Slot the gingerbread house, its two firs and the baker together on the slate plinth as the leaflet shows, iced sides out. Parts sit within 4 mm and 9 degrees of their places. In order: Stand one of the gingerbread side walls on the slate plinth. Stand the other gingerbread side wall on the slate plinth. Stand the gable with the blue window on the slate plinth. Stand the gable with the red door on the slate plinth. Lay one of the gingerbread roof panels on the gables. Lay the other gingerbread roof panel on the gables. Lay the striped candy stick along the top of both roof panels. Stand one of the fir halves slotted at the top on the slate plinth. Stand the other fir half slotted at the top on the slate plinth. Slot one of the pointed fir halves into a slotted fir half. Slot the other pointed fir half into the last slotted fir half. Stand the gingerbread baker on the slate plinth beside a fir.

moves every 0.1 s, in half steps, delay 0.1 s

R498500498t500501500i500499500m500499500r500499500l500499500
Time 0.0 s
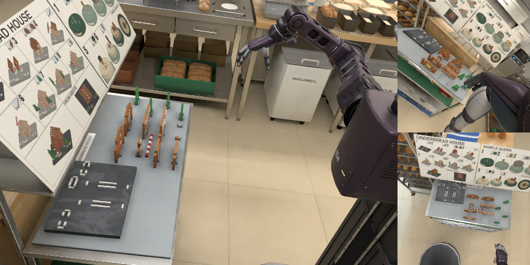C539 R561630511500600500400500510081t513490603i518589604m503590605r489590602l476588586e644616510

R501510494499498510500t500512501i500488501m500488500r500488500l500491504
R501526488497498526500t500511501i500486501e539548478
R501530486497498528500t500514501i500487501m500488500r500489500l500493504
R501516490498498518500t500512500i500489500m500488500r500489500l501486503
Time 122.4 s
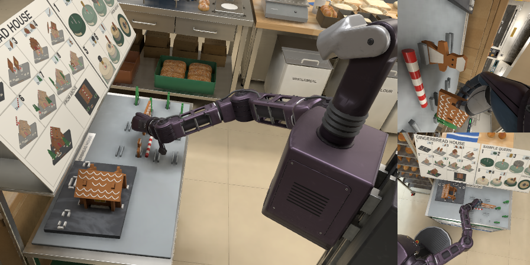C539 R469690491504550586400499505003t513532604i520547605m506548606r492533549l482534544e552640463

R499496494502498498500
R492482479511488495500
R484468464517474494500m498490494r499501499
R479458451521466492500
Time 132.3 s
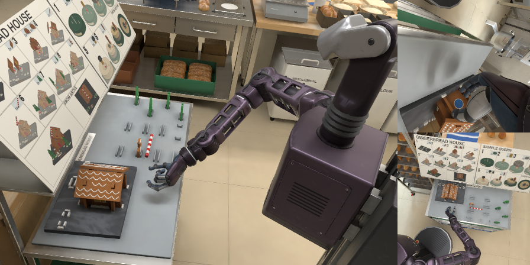C539 R484690428406531515501545411036t512513605i519566606m505557602r491534556l481534549e567627475

Rt501482497i495515497m501489470
Rm501498486
Rt500496499m500499494
Rm500500497
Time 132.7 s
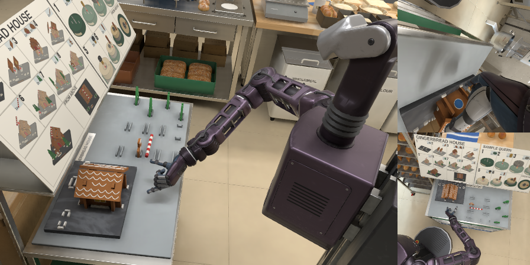C539 R484690428406531515501545411060t513489603i513587605m505536565r491534556l481534549e567627475

hold
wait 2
B500497503
B500492508
B500486513
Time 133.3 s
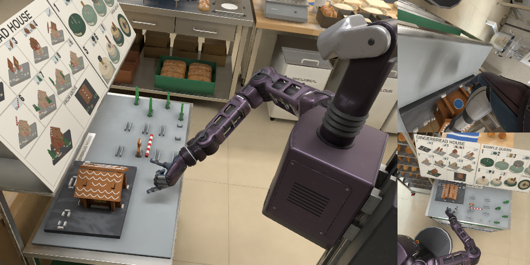C539 R484690428406531514502546411060t512489603i513587605m505537563r491534556l481534549e567627476

B500480518
B501474524
B501469530
B502464535
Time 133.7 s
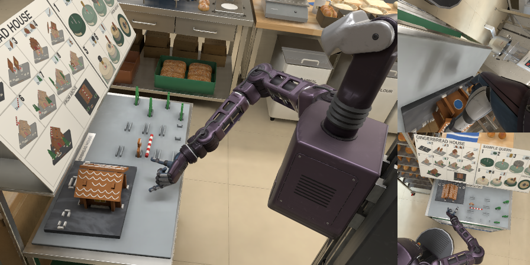C539 R485690430405531509506546411060t512489603i513587605m505537563r491534556l481534549e565627481

B502459540
B502454544
B502449548
B503446551
